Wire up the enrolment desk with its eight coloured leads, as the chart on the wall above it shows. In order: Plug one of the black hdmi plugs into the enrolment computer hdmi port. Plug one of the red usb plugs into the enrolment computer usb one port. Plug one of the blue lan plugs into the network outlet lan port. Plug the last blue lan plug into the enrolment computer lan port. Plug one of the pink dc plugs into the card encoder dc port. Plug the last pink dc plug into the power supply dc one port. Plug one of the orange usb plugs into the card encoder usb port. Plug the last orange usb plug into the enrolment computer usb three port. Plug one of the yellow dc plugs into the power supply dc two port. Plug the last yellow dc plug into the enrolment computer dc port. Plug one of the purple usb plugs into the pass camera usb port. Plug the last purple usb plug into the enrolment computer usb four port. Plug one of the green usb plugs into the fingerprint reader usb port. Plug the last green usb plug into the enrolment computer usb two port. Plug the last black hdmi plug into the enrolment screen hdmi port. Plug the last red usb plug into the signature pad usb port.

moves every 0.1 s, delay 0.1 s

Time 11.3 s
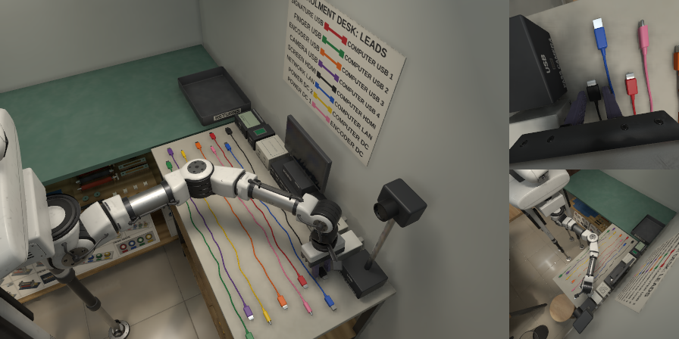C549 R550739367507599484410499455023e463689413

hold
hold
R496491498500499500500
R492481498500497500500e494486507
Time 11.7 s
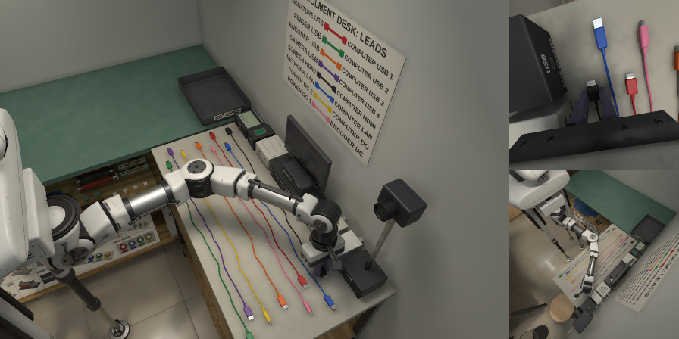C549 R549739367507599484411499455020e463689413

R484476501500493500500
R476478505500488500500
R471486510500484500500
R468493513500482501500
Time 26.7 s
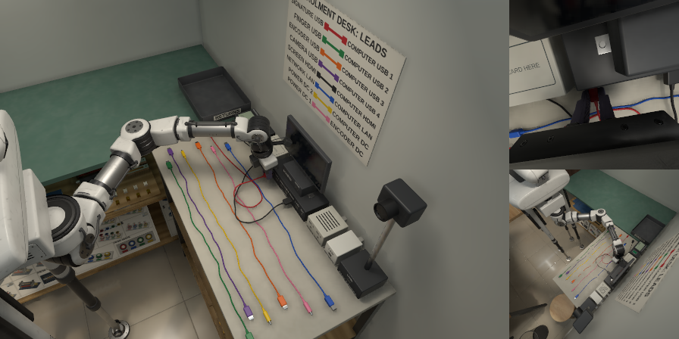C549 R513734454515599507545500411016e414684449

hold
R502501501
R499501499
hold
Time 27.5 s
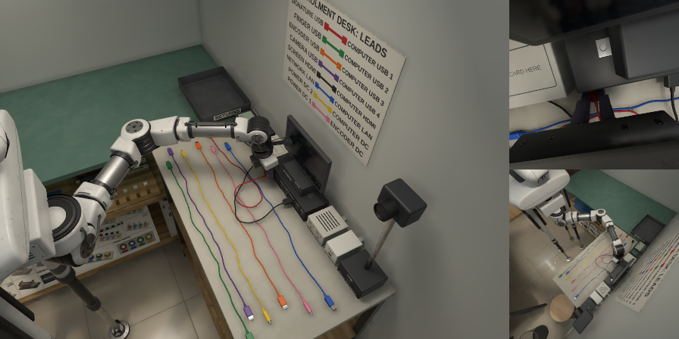C549 R514734454517598509545500411016e414684449

hold
hold
hold
R500499500e499497500
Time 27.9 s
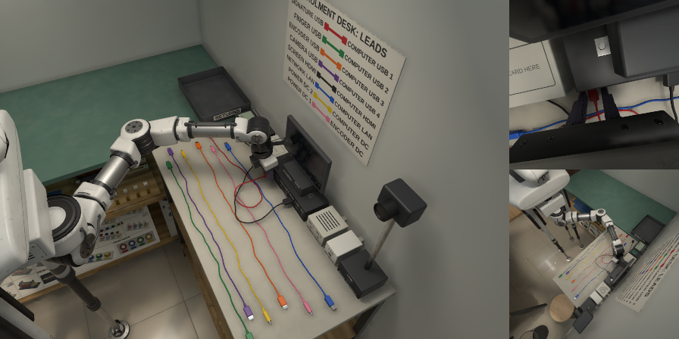C549 R514734454516598508545500411026e414684449

R498491497e499491500
R496481492500501500500
R497476480499505500500
R501477467499509500500
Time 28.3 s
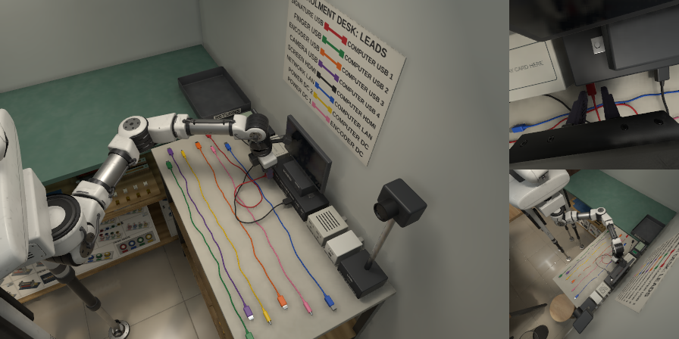C549 R513727450517598508542500409026e413680450

R505486456500514500500e508492497
R508495450500518501500e511496496
R511499448500520501500e517498494
R512500448500520500500e520500493
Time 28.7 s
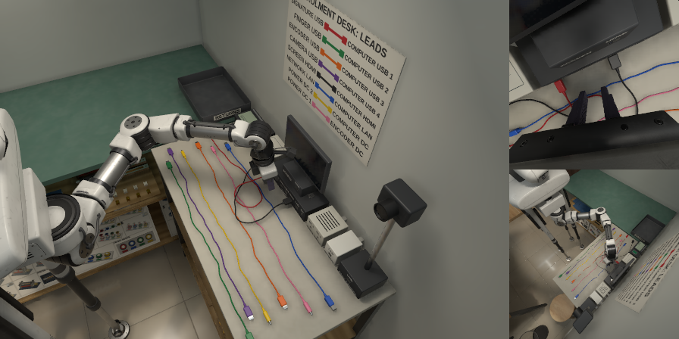C549 R515723432517598504523500403026e416678448

R514500450500519500500e521501492
R517500451500519500500e526500489
R520500451500519500500
R522500452500520500500
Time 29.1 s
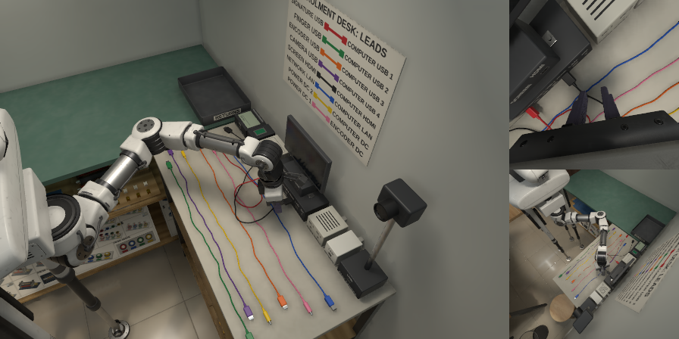C549 R521724410518598499493501400026e426678444

R523500453499520500500e534503481
R523500453499519500500e533501479
R523500453500519500500e533499476
R523501453500519500500e534500473
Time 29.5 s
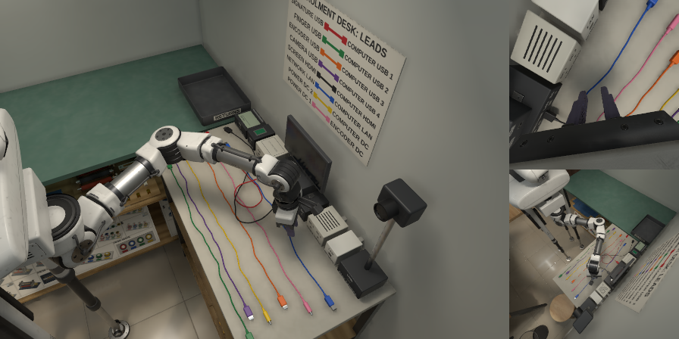C549 R531723390516598494465500406026e440679436

R523501454500519500500e532502472
R523502454500519499500e530503471
R523505454500519499500e530504468
R523507454500519500500e530504464
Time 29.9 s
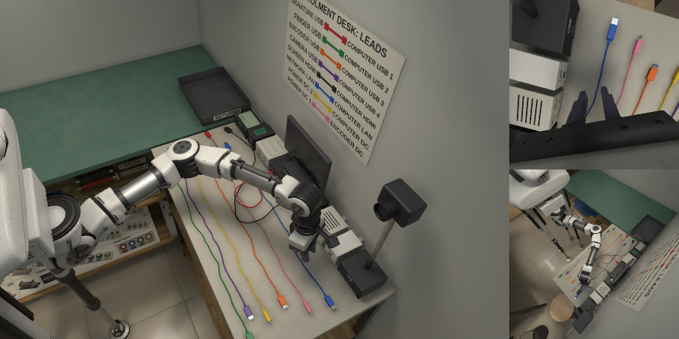C549 R542725367513598489436500423026e457680420

R522508456500520500500e526505464
R520508459500519499500e523505465
R516507467500518499500e519504469
R512505476500517499500
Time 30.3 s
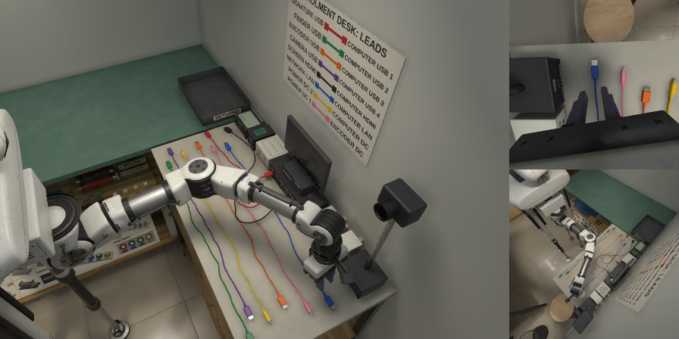C549 R550728349509599486417500444026e468682404

R507503486500512499500
R503501493500506500500
R501500498500502500500
R501500499
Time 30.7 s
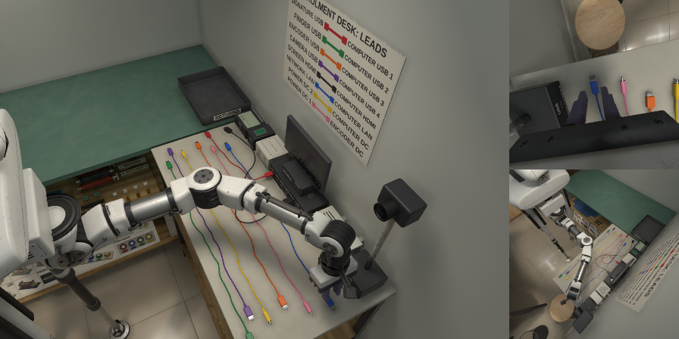C549 R552729345507599485411500455026e470683400

hold
hold
hold
R500506500
R500511500
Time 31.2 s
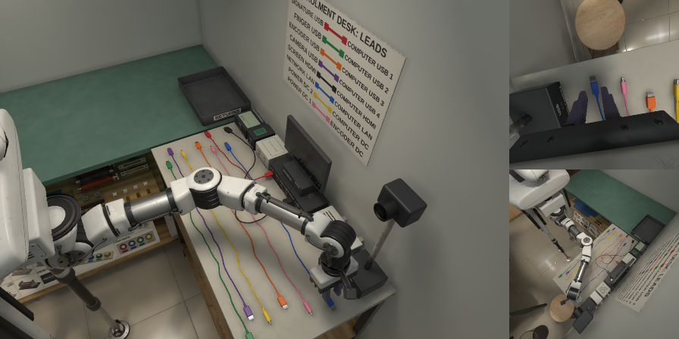C549 R552730345508598485411500455026e470683400

R500514500
R500513500
R500513500
R500513500
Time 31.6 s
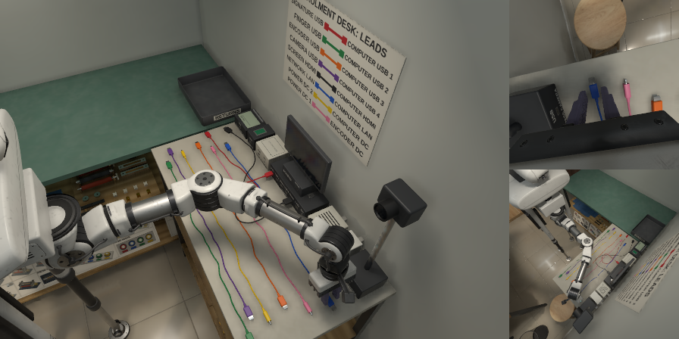C549 R552735345508598485411500455026e470686400

R500511500
R500507500
hold
R500501500
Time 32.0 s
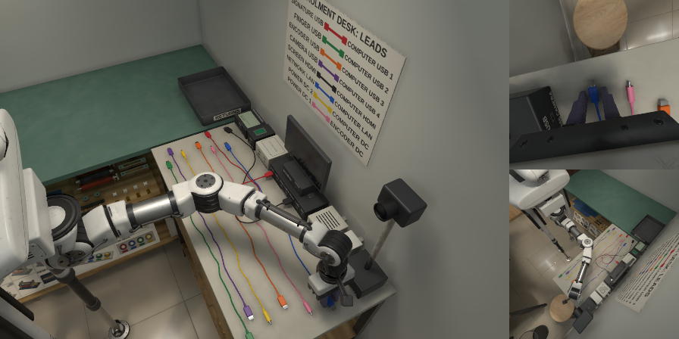C549 R552739345508598484411500455026e470688400

R500501500500500500474
hold
hold
hold
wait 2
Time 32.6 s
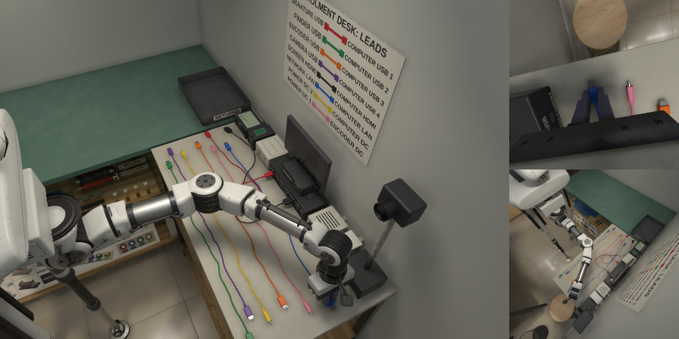C549 R552739345508598484411500455014e470688400

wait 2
R498493499
R496486499500498500500e497488504
R493482499500492500500e496487507
R490482501500487500500e496490509
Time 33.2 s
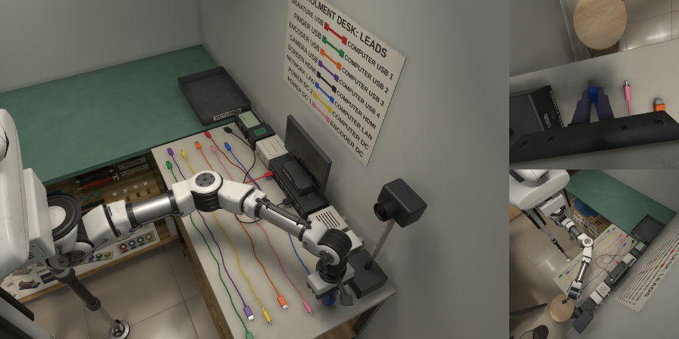C549 R551736345508598485411500454014e470686401

R488485502500484500500e492490513
R487489504500482500500
R485491506500482500500
R484493508499482501500
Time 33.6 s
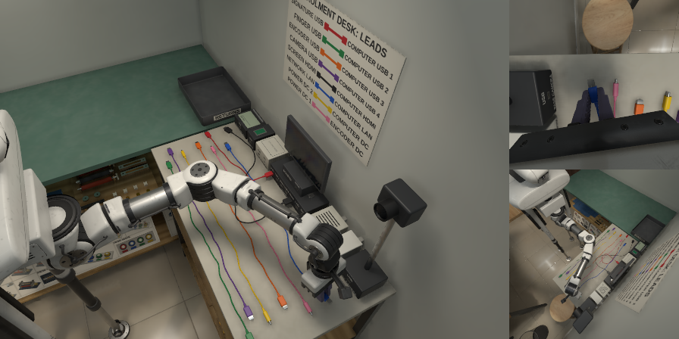C549 R546729346512598488427501432014e466681408

R484496510499482501500
R484497511500481501500
R486498513500481500500
R490498516500481500500e489493514
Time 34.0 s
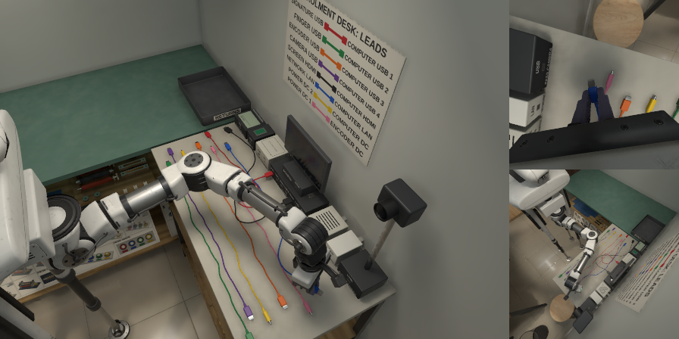C549 R539727350515598490446500416014e462681414

R495498518500482500500
R499498519500482501500
R503499520500481501500
R507499519500481500500
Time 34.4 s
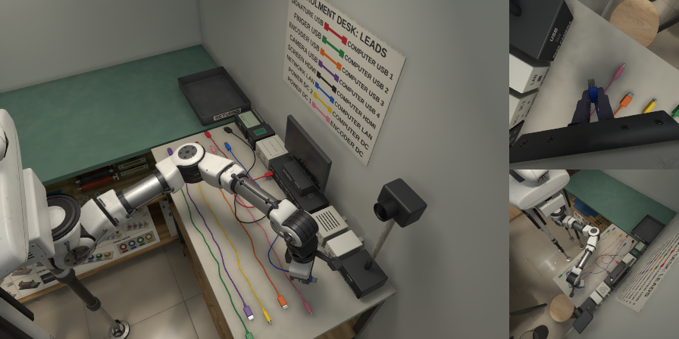C549 R537726358517598495471500404014e458678419

R509500519500482500500
R509500519500482500500e498495501
R509501518500481500500
R510503517500481500500
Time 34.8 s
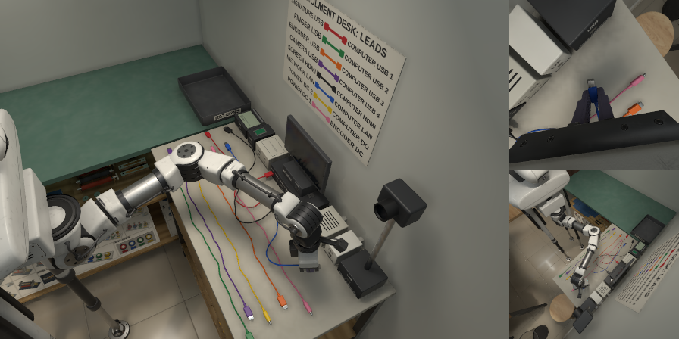C549 R540726366517599499499500400014e457677419

R510507515500481500500
R509511513501482500500
R507513510500483500500
R506514506500484499500e503503497
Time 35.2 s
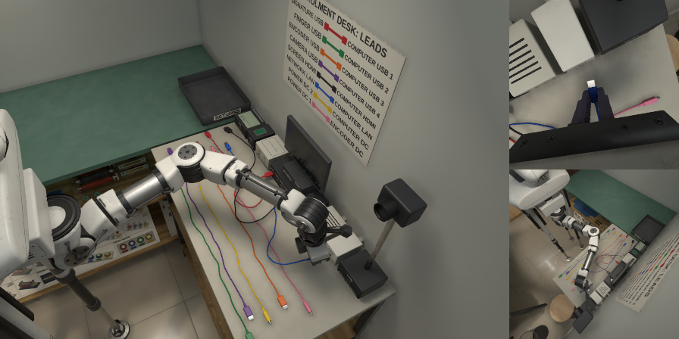C549 R545729372516599504527500404014e459678418

R504511504500488499500
R502506501500493500500
R501503500
R500501500
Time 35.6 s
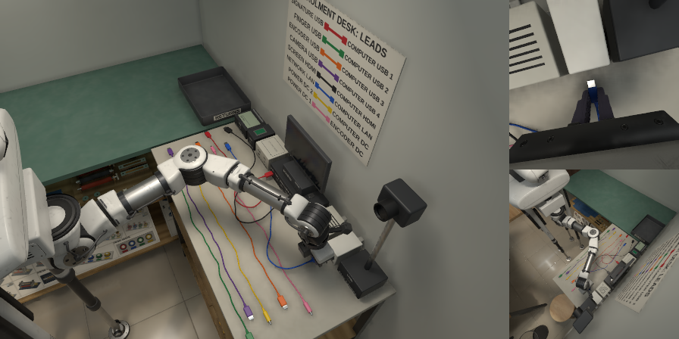C549 R546734374516598507544500410014e460680417

hold
hold
hold
R503501499
R507501499500499499500
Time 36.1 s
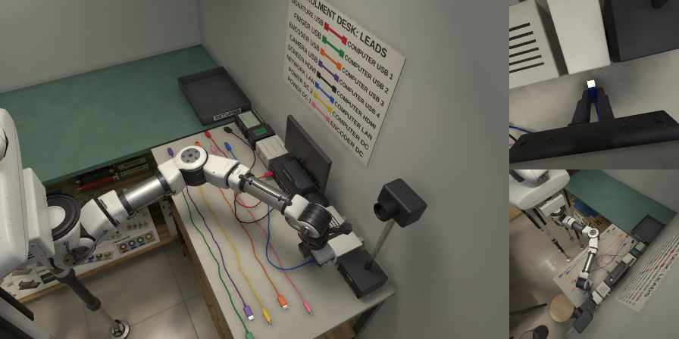C549 R546734374516598507544500410014e460680417

R508501500
R507501502
R506500503
R506500503
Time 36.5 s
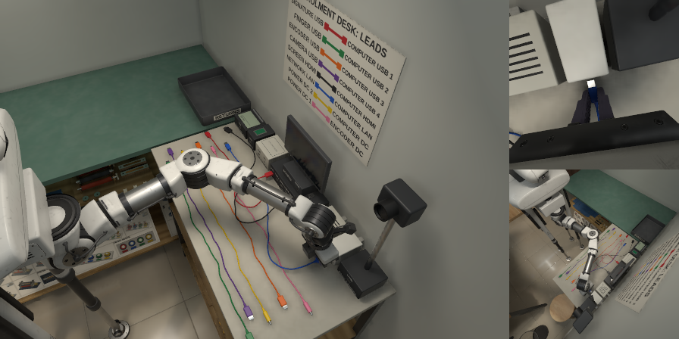C549 R550735374516598507545499411014e461680415

R506500503
R505500502
R506500503
R507500504
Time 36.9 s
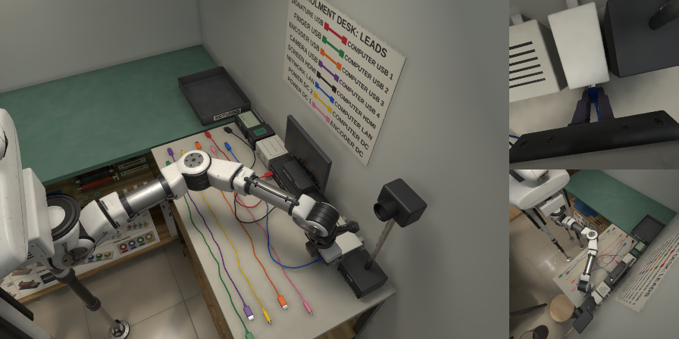C549 R552734375516598507545499411014e462681413

R507500504
R508500504
R508500504
hold
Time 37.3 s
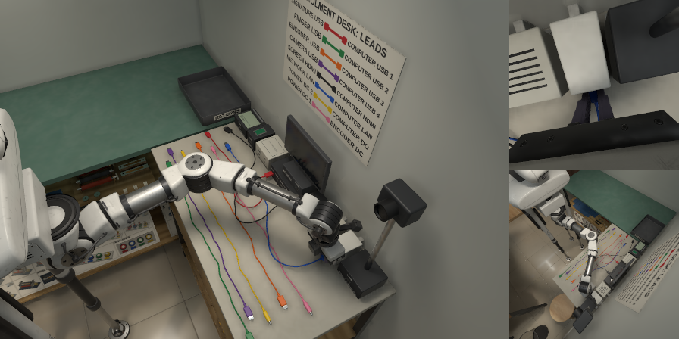C549 R553734376515599507545499411014e463681412

R501500501
R499500500
R498500500
hold
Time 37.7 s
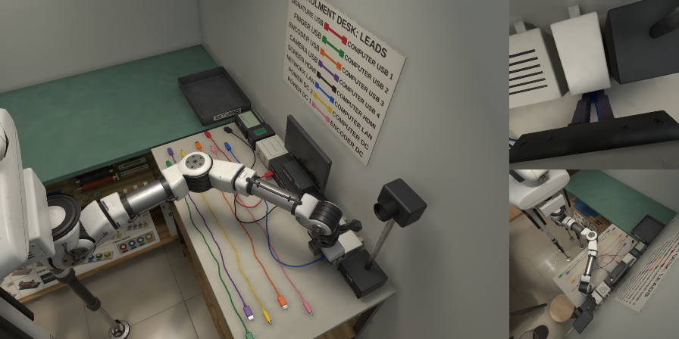C549 R553734376517598507545499411014e463681413

hold
R499500500500500501510
hold
hold
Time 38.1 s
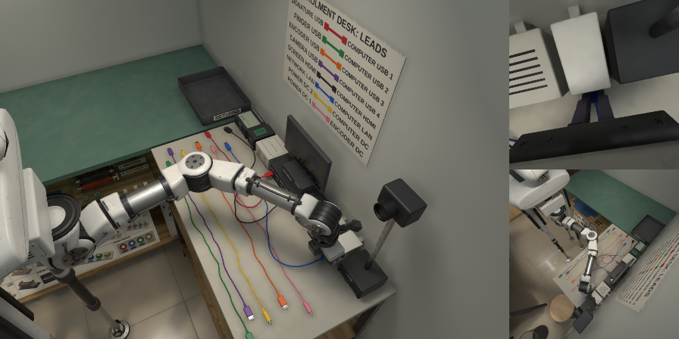C549 R553734376516598507545499411014e463681413

hold
hold
R499500500
R498495500
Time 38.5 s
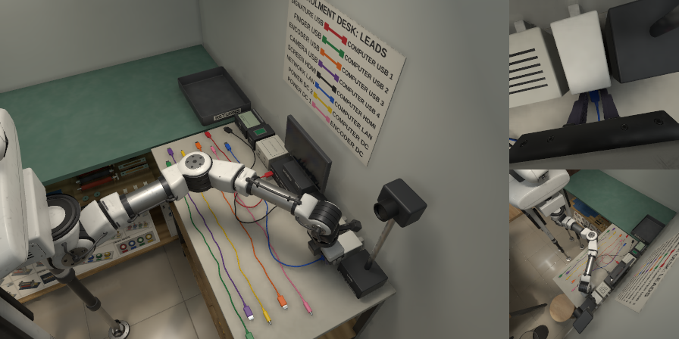C549 R553735376516598507545499411024e463681413

R495485500e496488503
R487477505500497500500
R478475515500494500500
R471481525500490500500
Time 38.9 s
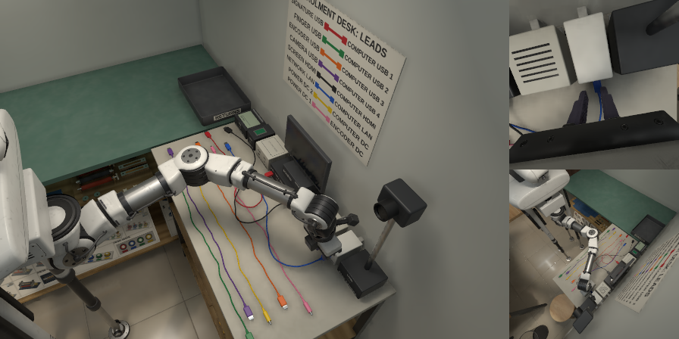C549 R548726379516598508549499413024e459676417

R467490533500486500500e471492531
R465497537500484501500e468493531
R464500539500484501500e467496530
R465500540500484501500e466499528
